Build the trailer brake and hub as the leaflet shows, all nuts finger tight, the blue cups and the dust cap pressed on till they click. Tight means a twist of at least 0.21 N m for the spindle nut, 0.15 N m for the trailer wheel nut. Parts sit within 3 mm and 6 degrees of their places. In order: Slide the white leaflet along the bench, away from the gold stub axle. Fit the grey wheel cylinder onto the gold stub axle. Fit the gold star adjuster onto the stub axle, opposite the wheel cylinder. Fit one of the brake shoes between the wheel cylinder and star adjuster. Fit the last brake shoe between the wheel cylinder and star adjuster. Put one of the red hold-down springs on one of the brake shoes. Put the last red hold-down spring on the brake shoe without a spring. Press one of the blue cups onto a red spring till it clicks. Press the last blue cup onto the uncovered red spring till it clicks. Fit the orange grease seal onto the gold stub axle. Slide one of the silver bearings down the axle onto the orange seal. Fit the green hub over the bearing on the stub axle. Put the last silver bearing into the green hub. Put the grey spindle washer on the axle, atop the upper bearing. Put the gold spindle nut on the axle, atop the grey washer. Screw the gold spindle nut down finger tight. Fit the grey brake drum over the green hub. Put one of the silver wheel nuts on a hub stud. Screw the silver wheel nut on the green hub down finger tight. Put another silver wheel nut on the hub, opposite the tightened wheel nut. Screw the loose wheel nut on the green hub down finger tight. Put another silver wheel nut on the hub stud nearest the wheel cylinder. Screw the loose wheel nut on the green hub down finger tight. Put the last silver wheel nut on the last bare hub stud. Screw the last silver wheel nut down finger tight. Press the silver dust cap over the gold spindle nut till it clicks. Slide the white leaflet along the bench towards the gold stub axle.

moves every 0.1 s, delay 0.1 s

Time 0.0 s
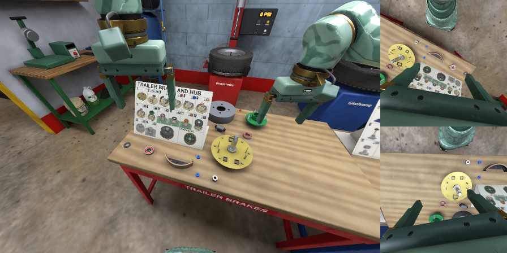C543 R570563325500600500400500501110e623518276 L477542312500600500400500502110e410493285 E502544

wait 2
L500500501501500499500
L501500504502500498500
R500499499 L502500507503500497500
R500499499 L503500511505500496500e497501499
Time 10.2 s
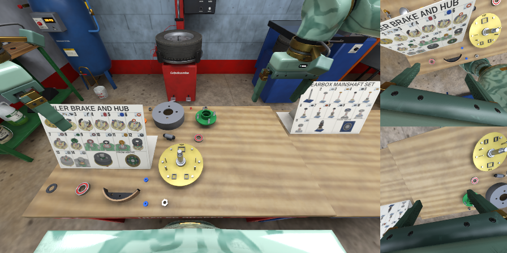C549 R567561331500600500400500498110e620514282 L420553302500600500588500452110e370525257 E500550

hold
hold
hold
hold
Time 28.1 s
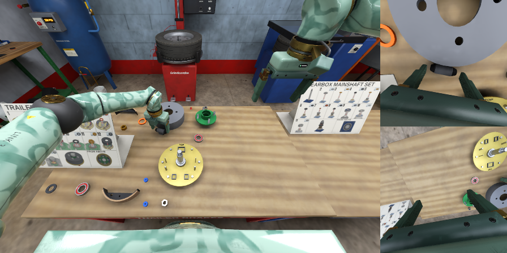C549 R567560331500600500400500498110e620514282 L462633359501600500596499471080e423552304 E500550

L500477499
L500489499
hold
hold
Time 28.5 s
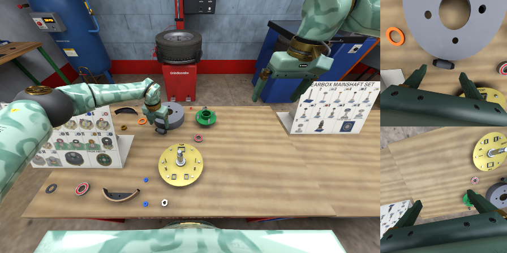C549 R567560331500600500400500498110e620514282 L462626359501600500596499471080e420547304 E500550

hold
L500509500500499500500
L500519500
L500522500
L500520500
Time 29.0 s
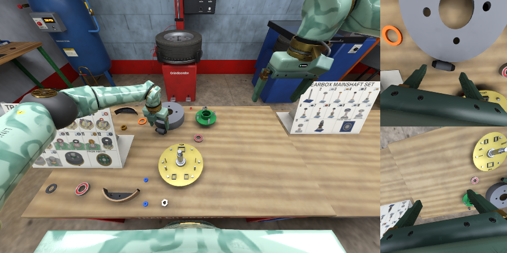C549 R567560331500600500400500498110e620514282 L462630359501600499596499472080e422549304 E500550

L500518500501500501500
L499516499
L500509500
hold
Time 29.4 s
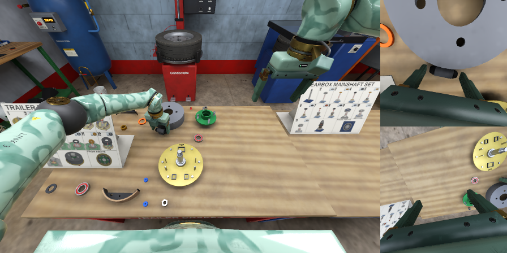C549 R567560331500600500400500498110e620514282 L462638359500600500596500472080e425554304 E500550

L500500500
L499499499500500500460
L499499499500500500460
L500499500500500500460
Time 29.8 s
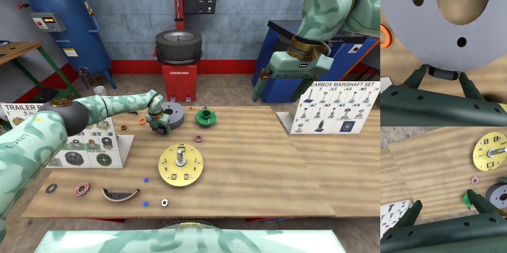C549 R567560331500600500400500498110e620514282 L462639359500600500596500472078e425555304 E500550

L500500500500500500490
L500500500500500500490
L500500500500500500490
hold
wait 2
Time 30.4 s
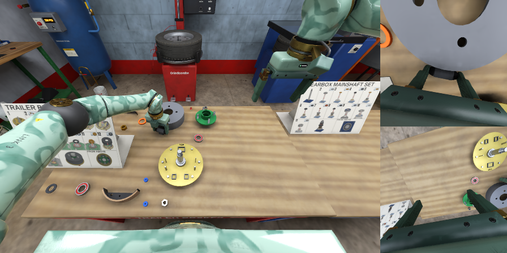C549 R567560331500600500400500498110e620514282 L462639359500600500596500472066e425555304 E500550

hold
L500500500500500500514
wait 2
L500499499
L500492499
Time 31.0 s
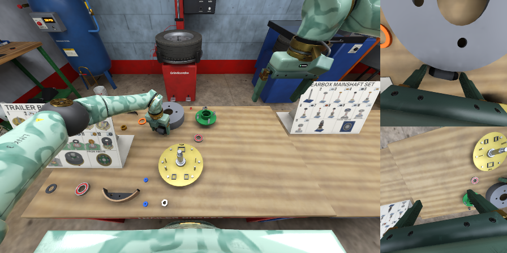C549 R567560331500600500400500498110e620514282 L462639359500600500596500472080e425555304 E500550

L500479500
L500470500
L500469499
L500478499
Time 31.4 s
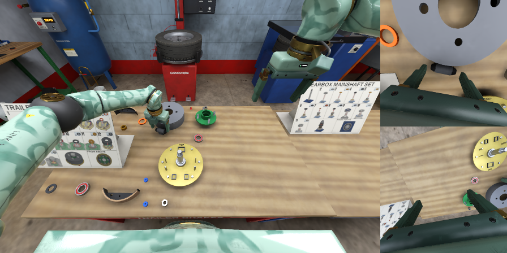C549 R567560331500600500400500498110e620514282 L462634359500600500596500472080e423550304 E500550

L500489500
hold
hold
L500500499
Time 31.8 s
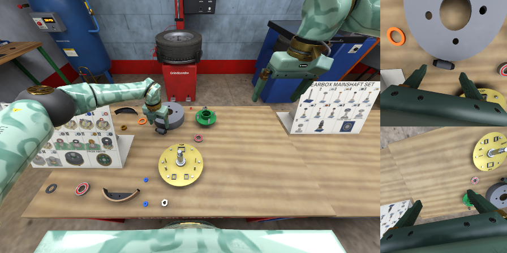C549 R567560331500600500400500498110e620514282 L462626359500600500596500472080e421547305 E500550

hold
hold
L500500499
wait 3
L500510500
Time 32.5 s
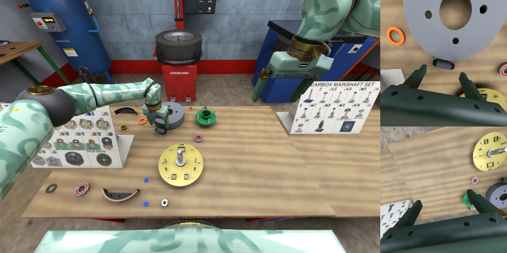C549 R567560331500600500400500498110e620514282 L462626359500600500596500472080e421547305 E500550

L500519500500500499500
L500522500
L500519500
L500518499501500500500
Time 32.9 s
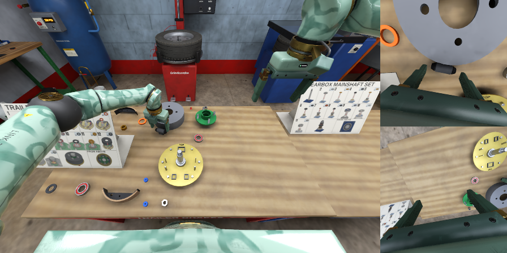C549 R567560331500600500400500498110e620514282 L462633359501600499596499472080e423551304 E500550

L500516499
L500509500
L500503500
hold
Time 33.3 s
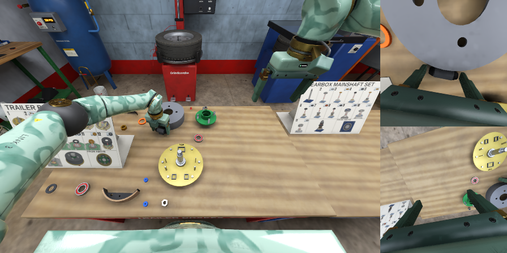C549 R567560331500600500400500498110e620514282 L462639359501600500596499472080e425555304 E500550

L500499499500500500460
L500499499500500500460
L500500500500500500460
L500500500500500500490
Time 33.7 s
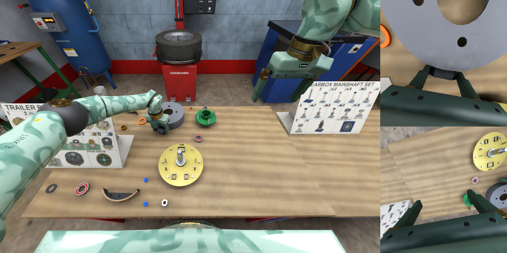C549 R567560331500600500400500498110e620514282 L462639359501600500596499472066e425555304 E500550

L500500500500500500490
L500500500500500500490
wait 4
L500500500500500500514
hold
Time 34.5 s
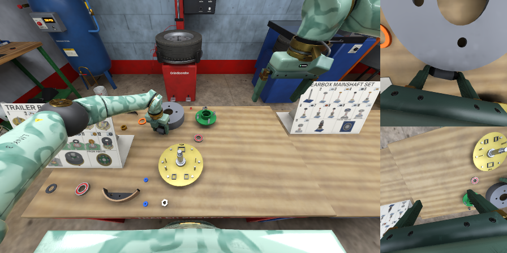C549 R567560331500600500400500498110e620514282 L462639359501600500596499472066e425555304 E500550

L500499499
hold
L500492500
L500479500
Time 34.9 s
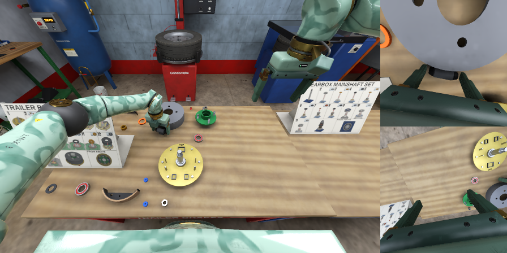C549 R567560331500600500400500498110e620514282 L462639359501600500596499472080e425555304 E500550

L500470500
L500470499
L500478499
L500489499
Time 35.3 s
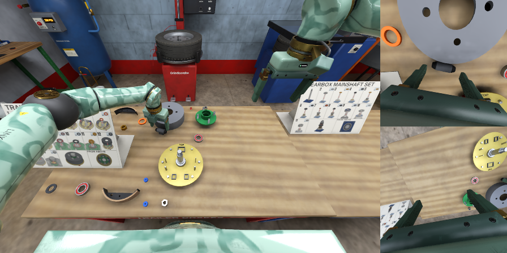C549 R567560331500600500400500498110e620514282 L462630359500600500596500472080e421549304 E500550

hold
hold
L499510500
L499519500
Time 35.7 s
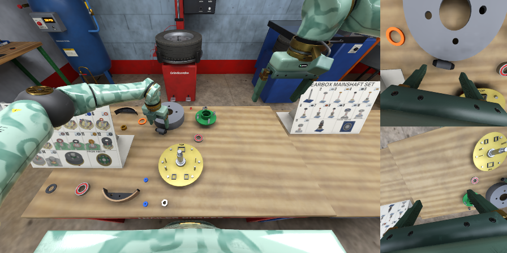C549 R567560331500600500400500498110e620514282 L462626359500600500596500471080e421547304 E500550

L500522500
L501520500501501501500
L500518500
L500516499
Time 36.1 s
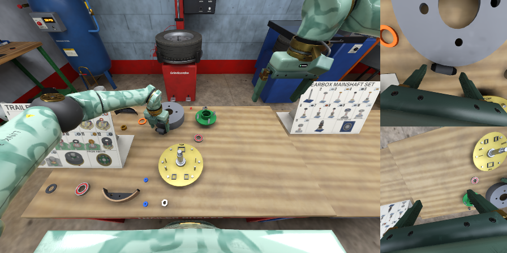C549 R567560331500600500400500498110e620514282 L462635359500600500596500471080e424552304 E500550

L500509499
hold
hold
L500499500500500500460
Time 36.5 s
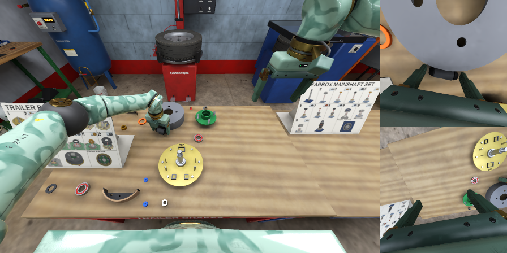C549 R567560331500600500400500498110e620514282 L462639359500600500596500471080e425555304 E500550

L500500500500500500460
L500500500500500500460
L499500500500500500490
L500500500500500500490
L500500500500500500490
hold
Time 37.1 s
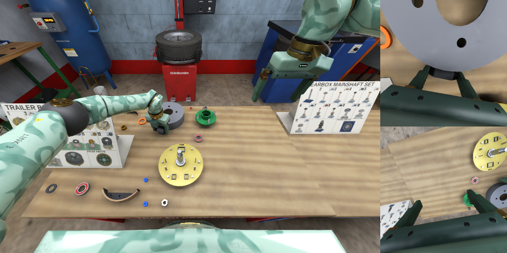C549 R567560331500600500400500498110e620514282 L462639359500600500596500471066e425555304 E500550

hold
hold
hold
L500500499500500500514
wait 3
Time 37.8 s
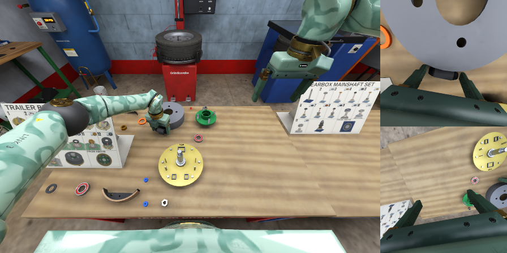C549 R567560331500600500400500498110e620514282 L462639359500600500596500471080e425555304 E500550

L500492500
L500479500
L500470500
L500470500
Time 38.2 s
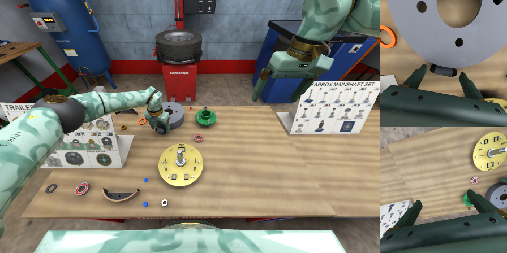C549 R567560331500600500400500498110e620514282 L462635359500600500596500471080e424553304 E500550

L499478500
L500489499
hold
hold
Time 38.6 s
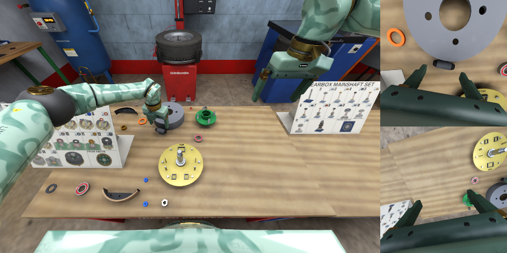C549 R567560331500600500400500498110e620514282 L462626359500600500596500471080e421547305 E500550

hold
L500509499
L500519500500499499500
L500522500
L500519500
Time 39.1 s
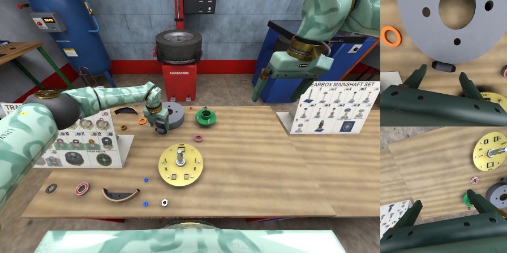C549 R567560331500600500400500498110e620514282 L462631360500600500596500472080e422549304 E500550

L500518499
L500516499
L500510500
hold
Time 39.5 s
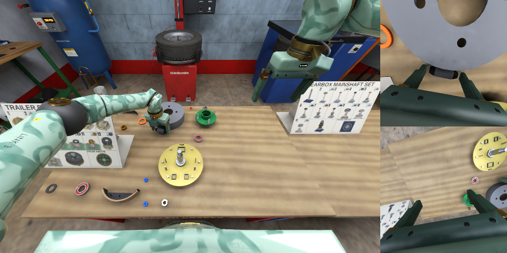C549 R567560331500600500400500498110e620514282 L462639359501600500596499472080e425554304 E500550

hold
L500499499500500500460
L500499499500500500460
L500499500500500500460
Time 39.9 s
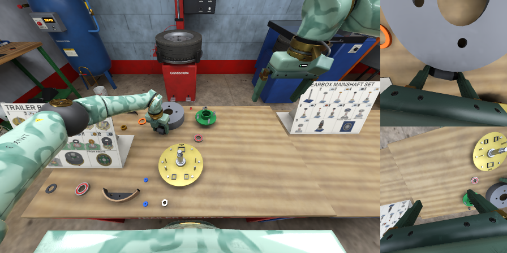C549 R567560331500600500400500498110e620514282 L462639359500600500596500472065e425555304 E500550

L500499500500500500490
L500499500500500500490
L500499499500500500490
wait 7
L500498500
hold
hold
hold
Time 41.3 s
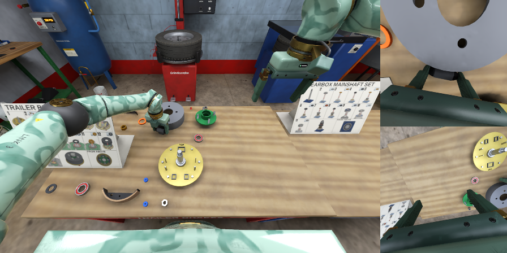C549 R567560331500600500400500498110e620514282 L462639359500600500596500472066e425555304 E500550

L500499500500500500514
hold
hold
hold
L500492499
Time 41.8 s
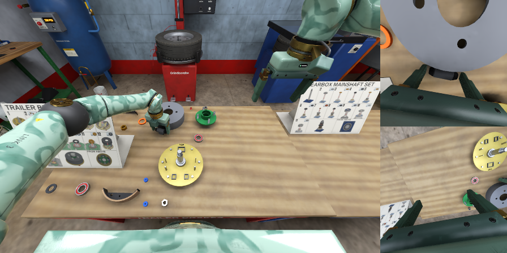C549 R567560331500600500400500498110e620514282 L462639360500600500596500472080e425555304 E500550

L500479499
L500471500
L500470500
L500478499
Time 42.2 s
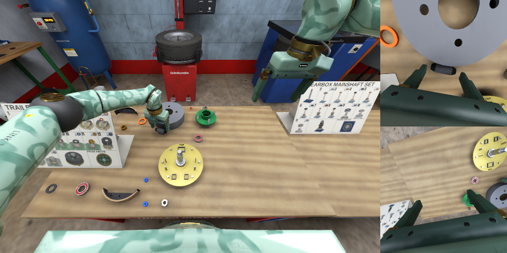C549 R567560331500600500400500498110e620514282 L462632360500600500596500472080e423550304 E500550

L500489499
hold
hold
hold
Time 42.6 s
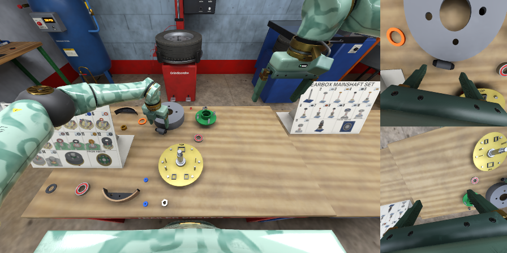C549 R567560331500600500400500498110e620514282 L462626360500600500596500472080e421547305 E500550

hold
L500509499
L500519499
L500522499
L500520500501501500500
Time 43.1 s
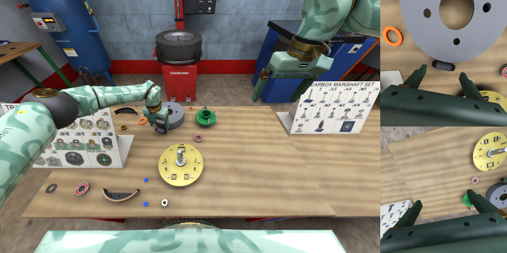C549 R567560331500600500400500498110e620514282 L462629359500600500596500472080e422549305 E500550

L500518500
L500517499
L500510500
hold
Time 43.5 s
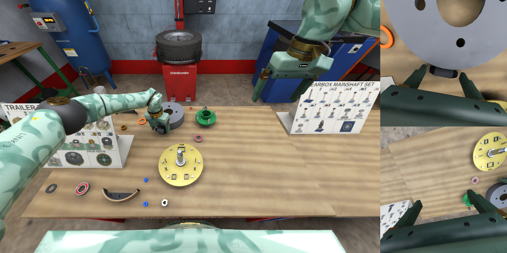C549 R567560331500600500400500498110e620514282 L462637359500600500596500471080e425554304 E500550

hold
L500499499500500500460
L500499499500500500460
L500499499500500500460
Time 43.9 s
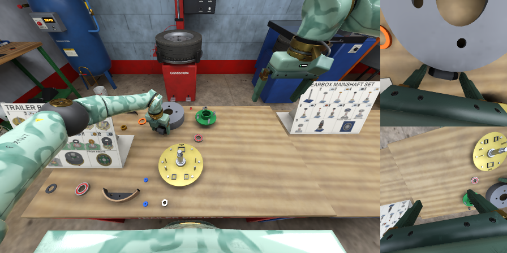C549 R567560331500600500400500498110e620514282 L462639360500600500596500471069e425555304 E500550

L500499500500500500490
L500499500500500500490
L500499499500500500490
L500499499
hold
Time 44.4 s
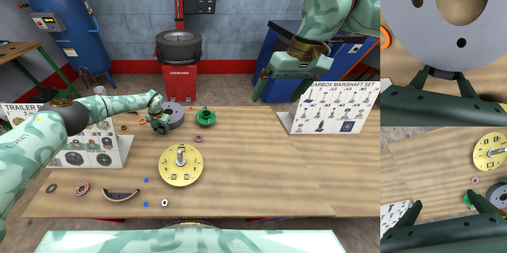C549 R567560331500600500400500498110e620514282 L462639359500600500596500471066e425555304 E500550

hold
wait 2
L500481500
L501463499
L506453493500498500500
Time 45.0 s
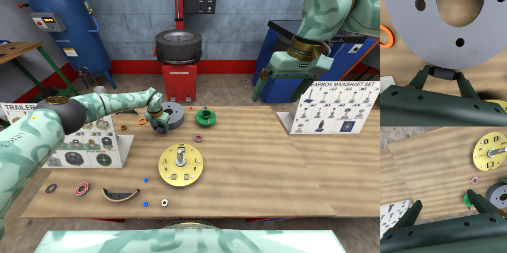C549 R567560331500600500400500498110e620514282 L462634359500600501596500471066e424553304 E500550

L514455485500495500500
L525470474500492500500
L534487464499490500500
L538496459499489500500
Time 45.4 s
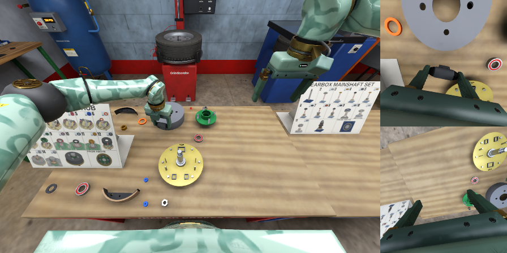C549 R567560331500600500400500498110e620514282 L468620354500600501597500477066e419543304 E500550

L539498458500489500500
L540499457500489500500
L537502460499489499500
L527512471499492499500
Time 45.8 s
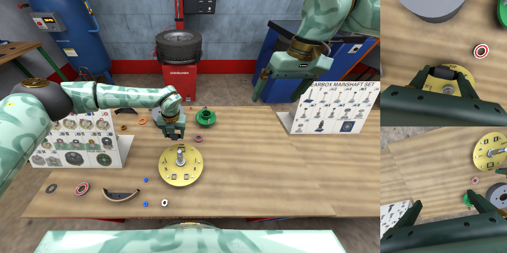C549 R567560331500600500400500498110e620514282 L484619336499600501600501493066e422543305 E500550

L515522483500496500500
L506517492
hold
L500499499
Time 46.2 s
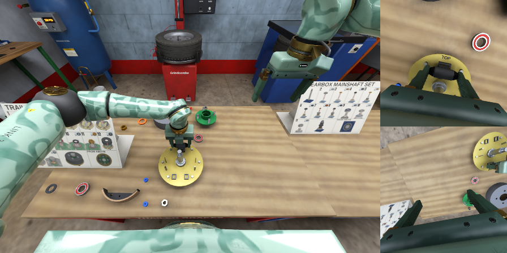C549 R567560331500600500400500498110e620514282 L492626328499600500600501501066e427548306 E500550

hold
hold
L500501500499499499500
L501504499
L501508499
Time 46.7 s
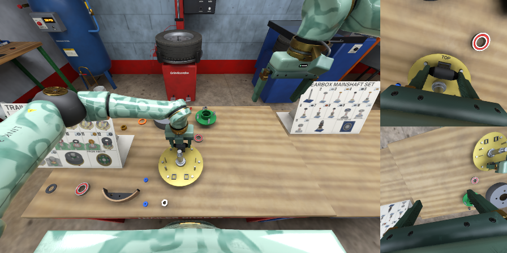C549 R567560331500600500400500498110e620514282 L492626328500600500600500501066e427549306 E500550

L500511499
L500508499
hold
L500500500
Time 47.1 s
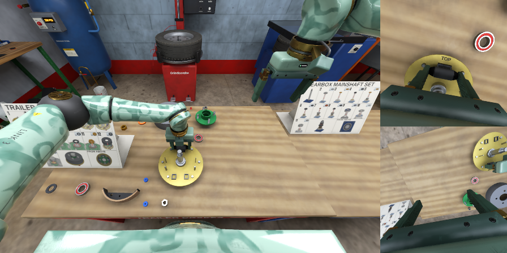C549 R567560331500600500400500498110e620514282 L492630328501600499600500502066e428551305 E500550

hold
L500501500499500500510
L500501500499500500509
L500500499500500500500
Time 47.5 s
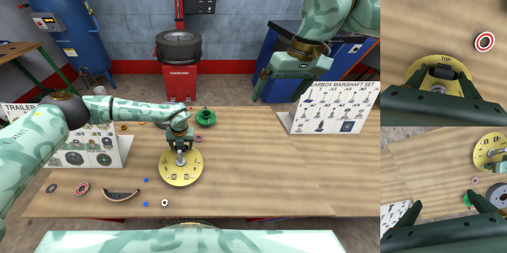C549 R567560331500600500400500498110e620514282 L492630328500600498600500502075e428551306 E500550

hold
L499498500
L500491500
L500483500
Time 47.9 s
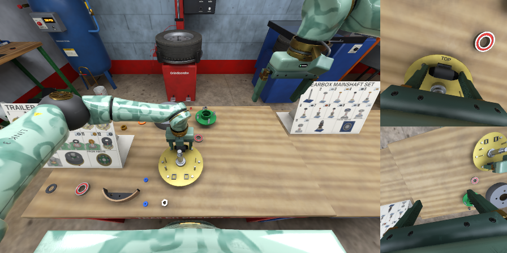C549 R567560331500600500400500498110e620514282 L492630328500600499600500502075e428551306 E500550

L500480500
L500483499
L500490499
hold
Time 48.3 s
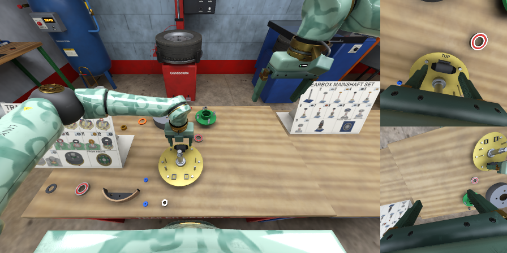C549 R567560331500600500400500498110e620514282 L492623328500600499600500502075e427547306 E500550

L500499500
hold
L499497500500498500500
L490488503500490500500
L479478507500481500500
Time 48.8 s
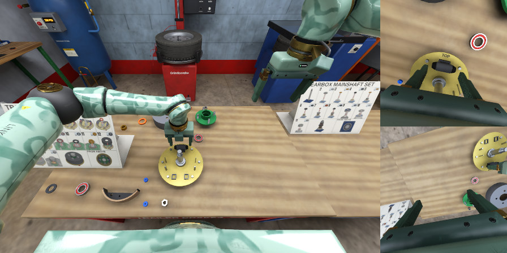C549 R567560331500600500400500498110e620514282 L492622328500600499600500503075e426546306 E500550

L468473511500471500500
L461472513500465500500
L458471514500462501500
L458471514500461501500
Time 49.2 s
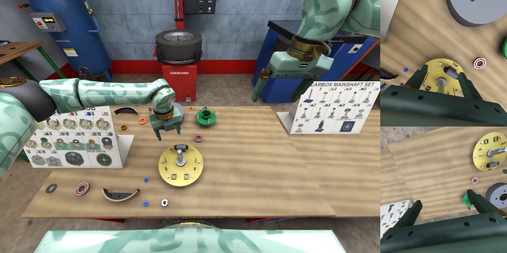C549 R567560331500600500400500498110e620514282 L480612332501600499591500540075e415541303 E500550

L459471514500461501500
L459471514500462501500
L458471514500462501500
L458471514500461500500
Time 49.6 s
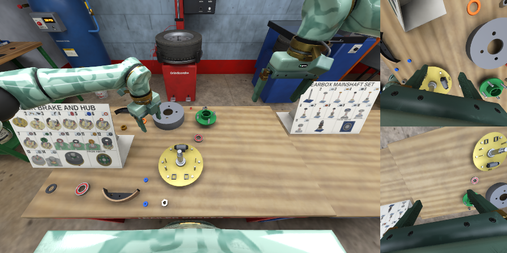C549 R567560331500600500400500498110e620514282 L460598339500600500549500587075e403536297 E500550

L459471514500461500500
L459471514500462501500
L458471514500462501500
L458471514500462501500
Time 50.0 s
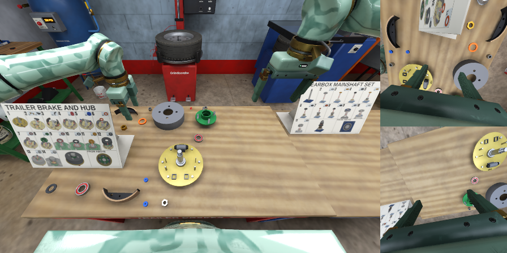C549 R567560331500600500400500498110e620514282 L442585344501600500494500600075e394531291 E500550

L458471513500462501500
L459472514500461501500
L458477514500460501500
L457484514501461501500
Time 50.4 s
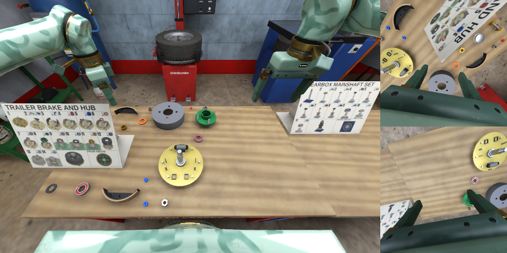C549 R567560331500600500400500498110e620514282 L424574350501600499440501580075e391527287 E500550

L462492512501466501500
L470497510500473501500
L484500506500484501500
L495500501
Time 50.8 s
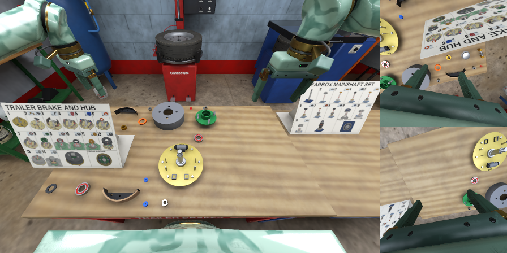C549 R567560331500600500400500498110e620514282 L410570355500600499411500545075e390525286 E500550

hold
hold
B500500499
B499505493
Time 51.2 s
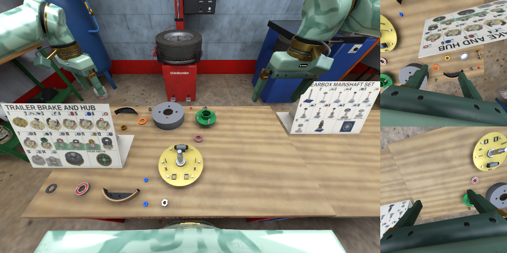C549 R567560331500600500400500498110e620514282 L409571355500600500410500543075e390526286 E500550

B498515482
B497525469
B496534458
B496542449
